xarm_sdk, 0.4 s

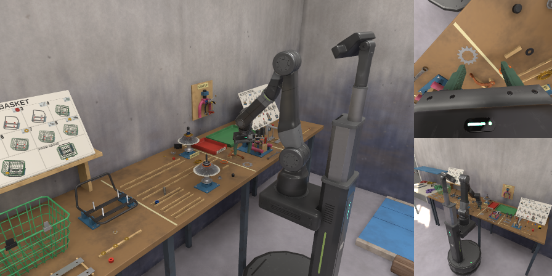R 385 -42 96, 15 -7 -99, 55 83 2, 70. Base. Camera -481 1251 812, 61 -70 -38, -76 -65 -1
arm.set_servo_cartesian([385.2, -42.3, 96.4, 178.7, 9.4, 146.3])
arm.set_gripper_position(541)
base.move(0.0, 0.0, 0.0)

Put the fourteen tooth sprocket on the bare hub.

arm.set_servo_cartesian([381.7, -90.2, 46.6, 179.8, 8.6, 143.2])
